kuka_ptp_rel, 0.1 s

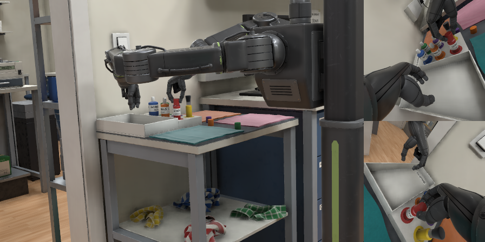R joints 109 17 -111 100 -112 56 -106, 545 38 904, 2 1 -100, 94 35 3, 13, tips 13 27 105, 20 54 105, 5 51 105, -9 36 47, -18 36 43. L joints 85 44 -81 76 103 -62 -30, 618 187 898, 0 0 -100, -53 85 0, 35, tips 13 -15 104, 20 -63 105, 5 -63 105, -8 -34 55, -18 -33 50. Torso joints 608. Base. Camera -671 1260 1095, 69 -71 -15, -72 -69 -5

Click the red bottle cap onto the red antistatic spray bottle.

R: PTP_REL {A1 -0.01, A2 0.04, A3 -0.03, A4 0.11, A5 -0.09, A6 0.01, A7 0.10}
R: GRIP(0.0)
R: SET_thumb({thumb_x -0.1, thumb_y -2.1, thumb_z 0.6})
R: SET_index({index_x 0.6, index_y 1.6, index_z 0.6})
